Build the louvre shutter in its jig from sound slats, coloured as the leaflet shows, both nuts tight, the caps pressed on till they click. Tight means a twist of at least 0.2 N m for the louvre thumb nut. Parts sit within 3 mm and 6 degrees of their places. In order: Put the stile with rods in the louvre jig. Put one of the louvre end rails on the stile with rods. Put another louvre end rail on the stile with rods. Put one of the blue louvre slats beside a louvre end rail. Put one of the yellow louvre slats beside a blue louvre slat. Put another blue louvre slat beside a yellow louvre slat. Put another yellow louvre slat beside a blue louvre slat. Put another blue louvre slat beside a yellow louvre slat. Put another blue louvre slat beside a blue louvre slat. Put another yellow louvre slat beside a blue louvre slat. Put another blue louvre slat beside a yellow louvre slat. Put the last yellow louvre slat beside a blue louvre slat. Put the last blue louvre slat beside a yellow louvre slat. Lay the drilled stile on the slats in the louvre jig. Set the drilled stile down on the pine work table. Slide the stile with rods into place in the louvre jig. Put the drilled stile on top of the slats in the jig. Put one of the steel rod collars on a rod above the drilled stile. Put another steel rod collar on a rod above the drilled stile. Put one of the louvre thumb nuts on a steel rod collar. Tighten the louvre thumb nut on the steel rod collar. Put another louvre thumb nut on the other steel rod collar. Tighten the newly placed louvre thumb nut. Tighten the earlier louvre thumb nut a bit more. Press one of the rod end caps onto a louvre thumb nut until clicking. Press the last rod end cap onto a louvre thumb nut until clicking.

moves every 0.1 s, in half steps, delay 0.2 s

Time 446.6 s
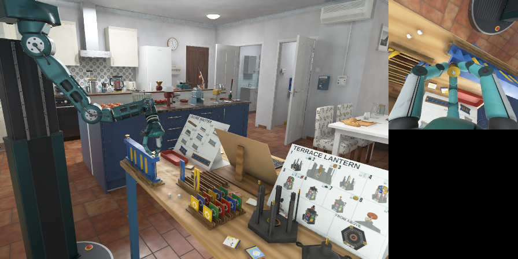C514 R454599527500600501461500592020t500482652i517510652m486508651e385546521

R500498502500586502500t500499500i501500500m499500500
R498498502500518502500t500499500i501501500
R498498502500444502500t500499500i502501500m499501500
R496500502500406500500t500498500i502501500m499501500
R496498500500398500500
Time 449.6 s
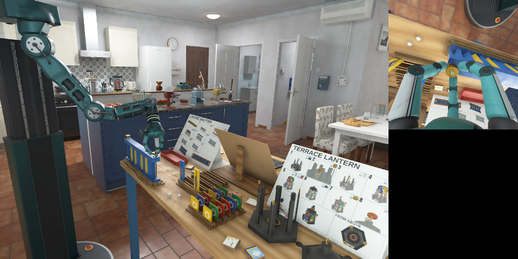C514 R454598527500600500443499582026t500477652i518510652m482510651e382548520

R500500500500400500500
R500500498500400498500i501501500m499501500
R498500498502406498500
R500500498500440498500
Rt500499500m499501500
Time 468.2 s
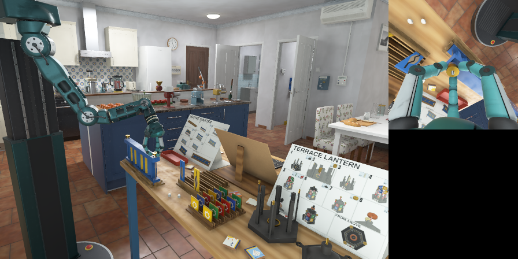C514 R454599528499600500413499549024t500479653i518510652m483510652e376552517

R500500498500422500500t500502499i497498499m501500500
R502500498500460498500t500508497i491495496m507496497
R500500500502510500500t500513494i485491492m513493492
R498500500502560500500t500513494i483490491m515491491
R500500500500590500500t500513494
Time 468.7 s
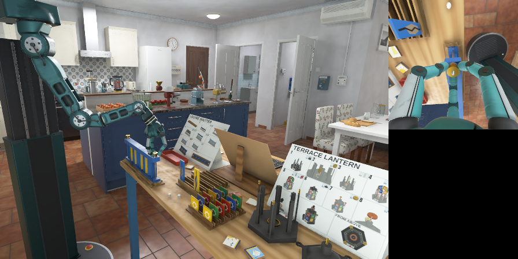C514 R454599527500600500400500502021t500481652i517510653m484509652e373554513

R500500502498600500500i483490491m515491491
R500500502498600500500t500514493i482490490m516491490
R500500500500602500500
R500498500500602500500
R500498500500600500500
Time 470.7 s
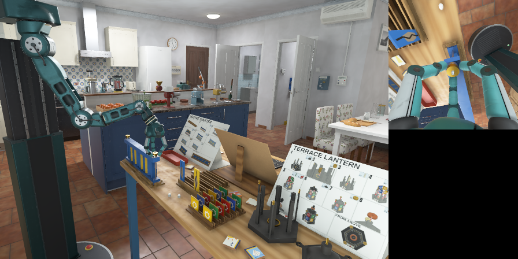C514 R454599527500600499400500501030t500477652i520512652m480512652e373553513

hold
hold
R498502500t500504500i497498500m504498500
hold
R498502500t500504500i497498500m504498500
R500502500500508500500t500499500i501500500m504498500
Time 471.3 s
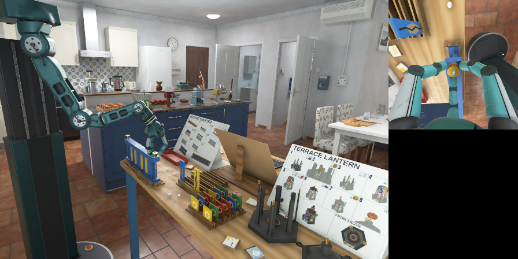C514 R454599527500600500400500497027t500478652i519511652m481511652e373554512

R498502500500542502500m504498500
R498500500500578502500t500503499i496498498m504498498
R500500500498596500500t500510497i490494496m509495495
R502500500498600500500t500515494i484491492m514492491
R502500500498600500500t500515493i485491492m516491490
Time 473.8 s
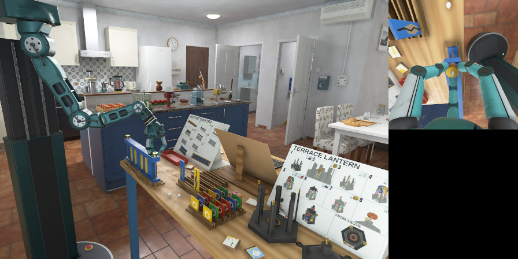C514 R454599527500600500400500502020t500480652i515509651m484509651e373554513

R500498500500600500500t500511495i489494494m511494494
R500498500500602500500t500512494i488493493m513492493
R502498500500602500500t500513494i486492492m514491492
R502498500500602500500
R500498500498600502500t500510496i489493495m511493495
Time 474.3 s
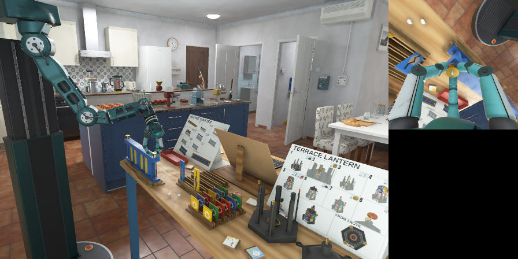C514 R453599527500600501437499578020t500480652i515509651m484509651e382548520

R500498500500600502500t500503498i496498498m504498498
R500498498500588500500t500499500i501500500m499500500
R500498498500520500500t500499500i501501500m499501500
R500498500500444502500t500498500i501501500m499501500
R498500500500406502500t500498500i501501500m498501500
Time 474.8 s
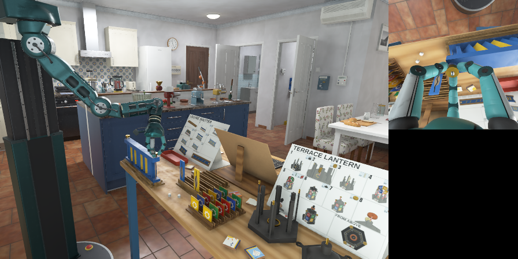C514 R454599527501600500514500599023t500479652i517510652m483510651e393540523

R496500500500398500500t500499500i500500499m499500500
R498500498500398498500
R500500498500400498500
R500500498500400498500i501501500
R500500500500400500500
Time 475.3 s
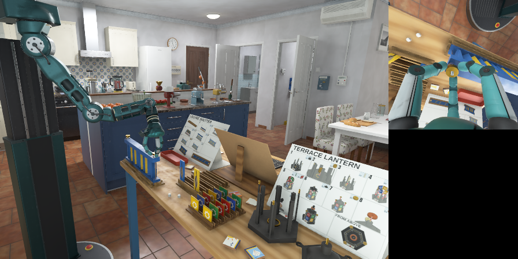C514 R454599527499600500436500577026t500477652i517510651m482511651e379550519

R500500500500400500500
R500500500500406498500
R500500498500440498500i501501501m499501501
Rm498501501
hold
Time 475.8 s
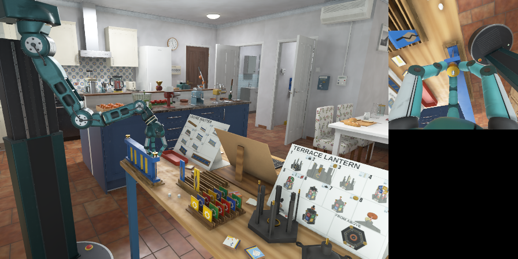C514 R454599527500600500400500501027t500477652i519511651m482510651e373554513

R500502500502500500500t500499500
Ri501500500
R498500498
Rt500502500i498499500m502499500
Rt500504500i496498500m504498500
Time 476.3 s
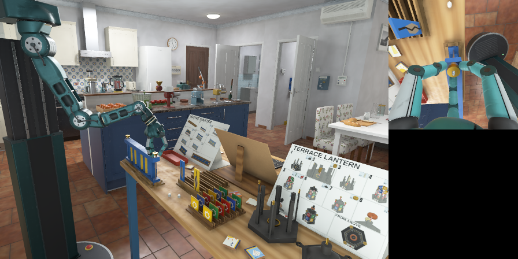C514 R454599527500600500400500496030t500476652i520512652m480511652e373554512

Rt500504500
R500498500500502500500t500504500i496498500m504498500
R500498500500508500500t500499500i501500500m502499500
R498500500500540500500t500505498i494496497m506496497
R498500500500576502500t500510495i487492493m513493493
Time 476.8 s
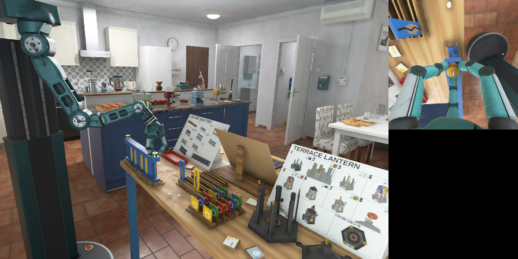C514 R454599527500600500400500498023t500480653i518510653m483510653e373554512

R500500500498596502500t500514494i484491492m516491491
R502500500498602500500t500510496i490494495m511493494
R502498500498602500500t500510496
R500498498500600500500
R500498498500600500500
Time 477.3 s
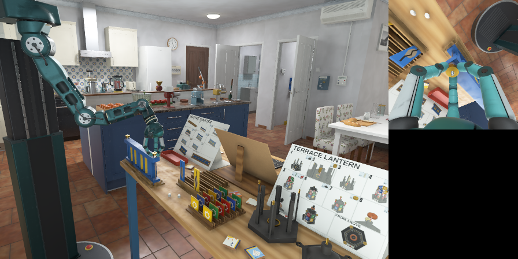C514 R453599527500600500424500565020t500480652i515509651m485509652e379550518

R502498498500602500500t500508497i493496497m508495496
R502500498500602500500t500503499i498498499m503498499
R502498498498588502500t500499500i501500500m499500500
R500500500500520502500m499501500
R498500500500446500500t500497500i501500499m499500499
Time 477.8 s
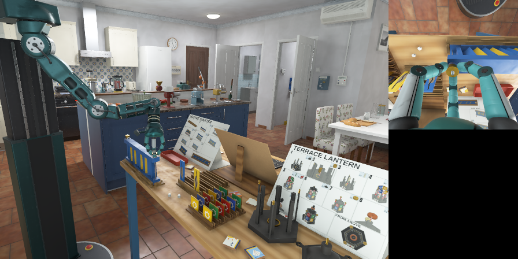C514 R454599527501600500504500600022t500480652i517510652m484509652e393540523

R496500500500406500500t500497500i501501499m499501499
R496498500500398500500
R498500500500398500500t500500499
R500500498500400498500t500501500
R502500498500400498500
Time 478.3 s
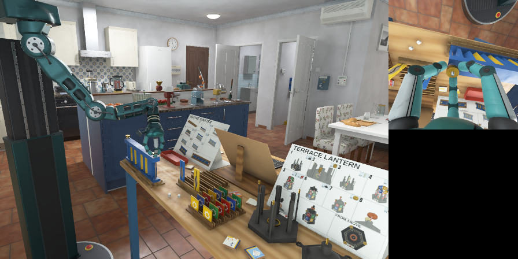C514 R453599527499600500451500587028t500476652i518510651m481511652e382548520

R500500500502398500500
R500500500502400500500
R500500500500406498500i501501501m499501501
R500500498500440498500t500499500
hold
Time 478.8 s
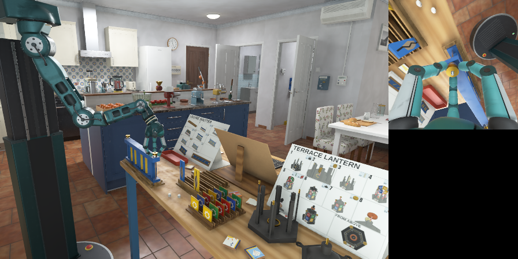C514 R453599527499600500401499515027t500477652i518511651m481511652e373553513

R500500500502496500500
Ri501501500
R500500500m499500500
Rt500503500i498499500m503498500
R500500500t500505500i496498500m505497500
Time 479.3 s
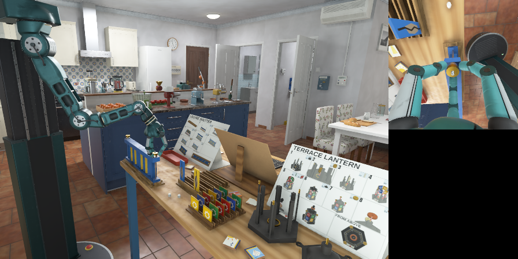C514 R454599527500600500400500496030t500476652i520512652m480512653e373554512

R502500502500502500500t500505500
Rt500500499i496498500
Rt500501500i499500500m502499499
Rt500509496i489494494m512493493
R500500500500508500500t500516493i481489489m520488488
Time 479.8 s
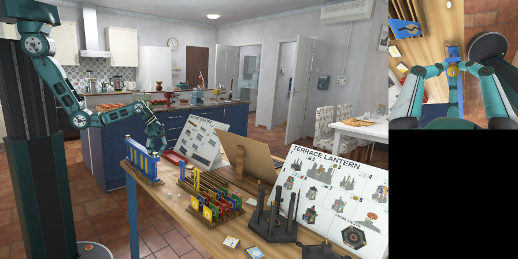C514 R454599527500600500400500497024t500479652i517510653m483510653e373554512

R500500500500540500500t500517492i480488488m521488487
R500500500500568500500t500515493
R500500500498554500500t500517491i478487486m522488486
R500498500498524500500t500519490i475486484m524486484
Rt500521489i473484482m526485482
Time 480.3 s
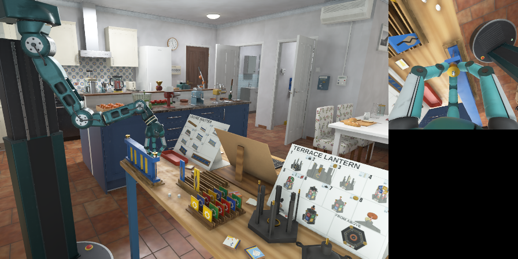C514 R454599527500600500405500530020t500482652i516510652m485508652e374553515

hold
hold
hold
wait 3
R498496500500540500500
R498496500500574500500
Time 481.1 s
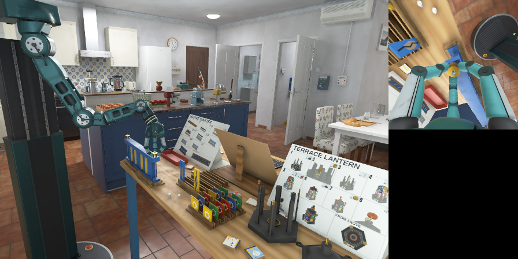C514 R454599527500600500405500532019t500482652i517510652m486508652e375553515

R502498500500558498500
R502498500500524500500m526486483
R498496500500506500500m526487483
Rm526487483
Rm526487483
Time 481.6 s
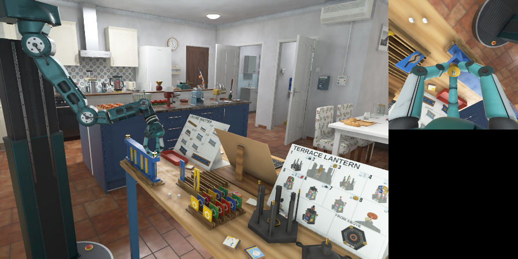C514 R454599527500600500422500563019t500482652i517510652m486508652e378551518

Rm526487483
R500498502500526500500m526487483
R500498502500564500500m526487483
R500498502500566500500m526487483
R498498500500536500500m526488483
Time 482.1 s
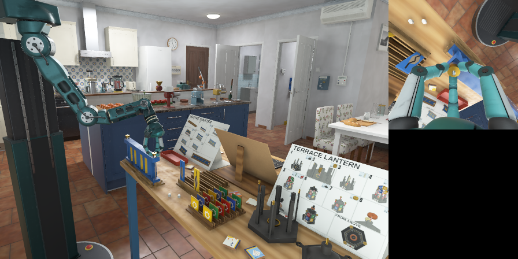C514 R454599527500600500430500572019t500482652i517510652m486508652e381549519

Rm526487483
Rm527487483
R498498502i473484481m527487482
R498498502500514500500m528487482
R498498502500548502500m528487482
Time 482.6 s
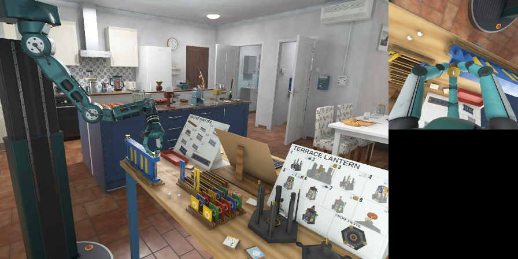C514 R454599527500600500448500585019t500482652i516509652m485509652e383548520

R500498502500570502500m528487482
R500498502498550500500i475486483m530486481
R500498500498520500500i476487484m530486481
Ri476487484m531486480
Ri476488484m531486480
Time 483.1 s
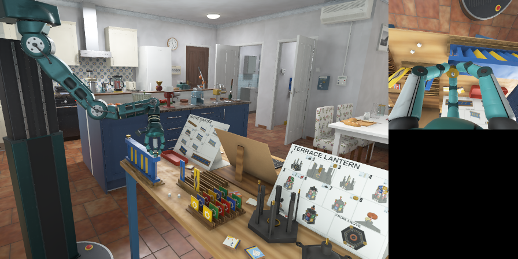C514 R454599528501600500481500598019t500483651i514508651m483510653e388544522

R498498498500514500500i476488484m531486480
R500498500502550500500i476488484m531486480
R500498500500570502500i476488484m531486480
R502498498498550502500t500522488i476489484m531486480
Ri476489485m527487482
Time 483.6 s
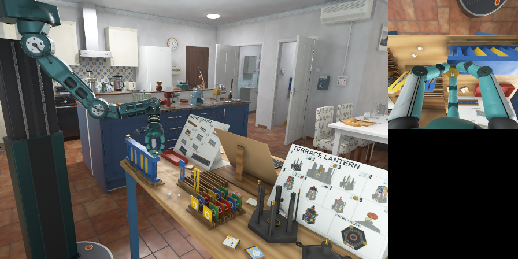C514 R454599528501600501502499600019t500480652i514508651m485509652e393540523

Ri476489485m526488483
R498498498502504500500i476488485m526488483
Ri476488485m526487483
Ri476488485m526487483
Rt500525487i476488485m526487483
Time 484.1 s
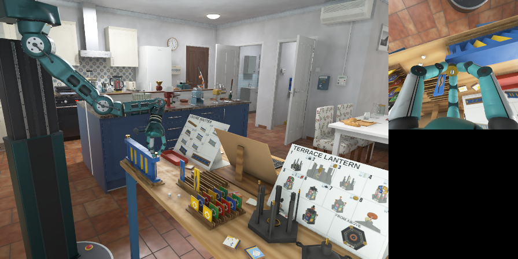C514 R454599528500600500516500599019t500479653i514508651m486508652e394538524

Rt500522488i478489486m524488485
R498500498500502500500t500510496i490495495m511494495
R498500498500500500500t500499500i500500501m500500501
R498500498500474500500i501500500m499500500
R498500500500436500500t500498500i501500499m499501499
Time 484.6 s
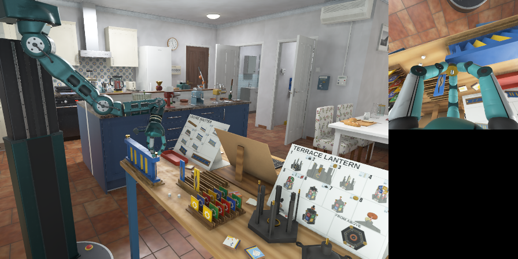C514 R454599527500600500515500599020t500479653i515509652m485509652e394538524

R498502500500412500500t500498500i501501499m499501499
R498500500500404500500t500499500i499500499m500500499
R500500498500402498500t500498500i501501500m499501500
R500500498500404498500t500499500
R498500498500404500500
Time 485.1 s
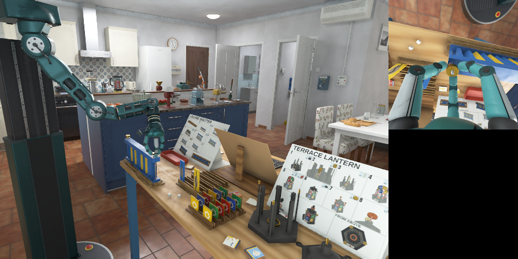C514 R454599528499600500452500588026t500476653i518510652m483510652e382548520

R498500500500404500500t500501500
R500500500500404500500m499500500
R500500500500404498500
R500500498502430498500
hold
